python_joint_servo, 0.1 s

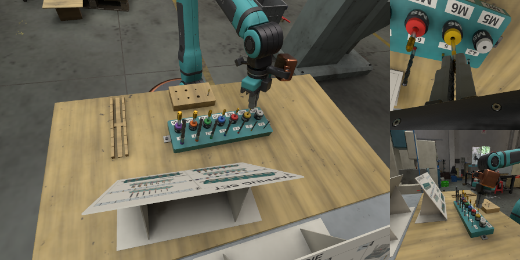R joints 2 -25 124 6 67 -23, 452 11 117, 24 9 -97, -34 94 0, 5. Camera 751 -438 627, -46 33 -83, 45 89 11
arm.servo_j([0.027, -0.440, 2.173, 0.105, 1.167, -0.405])
arm.gripper.move(0.005)

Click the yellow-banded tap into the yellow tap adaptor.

arm.servo_j([0.026, -0.439, 2.186, 0.105, 1.153, -0.406])
arm.gripper.move(0.000)
